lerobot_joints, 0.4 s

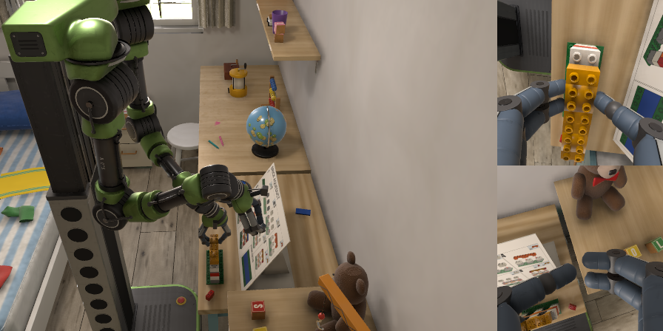R joints 21 -12 137 40 -98 86, 455 -284 413, 50 -18 -85, -23 -97 7, 6, tips 0 -12 129, 12 11 130, -12 11 131. L joints -56 -7 86 -35 -61 -111, 318 -44 111, -5 1 -100, 100 0 -5, 25, tips 0 21 145, 12 -21 146, -12 -21 146. Torso joints 816. Base. Camera 320 -1161 1305, 8 79 -61, 100 -9 2
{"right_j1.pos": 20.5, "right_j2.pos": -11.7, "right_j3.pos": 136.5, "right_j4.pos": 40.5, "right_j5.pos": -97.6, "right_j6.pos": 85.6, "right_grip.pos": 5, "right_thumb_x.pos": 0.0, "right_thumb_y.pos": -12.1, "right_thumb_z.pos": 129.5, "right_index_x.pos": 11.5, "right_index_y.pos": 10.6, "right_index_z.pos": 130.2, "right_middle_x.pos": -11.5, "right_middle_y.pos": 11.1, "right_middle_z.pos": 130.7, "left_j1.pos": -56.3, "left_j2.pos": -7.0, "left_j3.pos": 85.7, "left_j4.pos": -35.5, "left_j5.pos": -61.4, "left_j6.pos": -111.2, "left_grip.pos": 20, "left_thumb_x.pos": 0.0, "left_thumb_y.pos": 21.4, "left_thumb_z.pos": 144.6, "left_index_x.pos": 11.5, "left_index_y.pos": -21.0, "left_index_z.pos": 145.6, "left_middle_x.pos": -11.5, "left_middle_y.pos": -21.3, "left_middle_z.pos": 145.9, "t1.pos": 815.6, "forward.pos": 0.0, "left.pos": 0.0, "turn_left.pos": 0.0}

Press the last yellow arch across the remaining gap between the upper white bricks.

{"right_j1.pos": 20.5, "right_j2.pos": -11.5, "right_j3.pos": 136.5, "right_j4.pos": 40.5, "right_j5.pos": -97.7, "right_j6.pos": 85.7, "right_grip.pos": 5, "right_thumb_x.pos": 0.0, "right_thumb_y.pos": -12.1, "right_thumb_z.pos": 129.8, "right_index_x.pos": 11.5, "right_index_y.pos": 11.2, "right_index_z.pos": 130.6, "right_middle_x.pos": -11.5, "right_middle_y.pos": 11.4, "right_middle_z.pos": 130.9, "left_j1.pos": -56.3, "left_j2.pos": -6.8, "left_j3.pos": 85.0, "left_j4.pos": -35.5, "left_j5.pos": -61.0, "left_j6.pos": -110.9, "left_grip.pos": 9, "left_thumb_x.pos": 0.0, "left_thumb_y.pos": 15.9, "left_thumb_z.pos": 142.6, "left_index_x.pos": 11.5, "left_index_y.pos": -15.3, "left_index_z.pos": 144.2, "left_middle_x.pos": -11.5, "left_middle_y.pos": -15.7, "left_middle_z.pos": 144.3, "t1.pos": 815.1, "forward.pos": 0.1, "left.pos": 0.1, "turn_left.pos": 0.0}
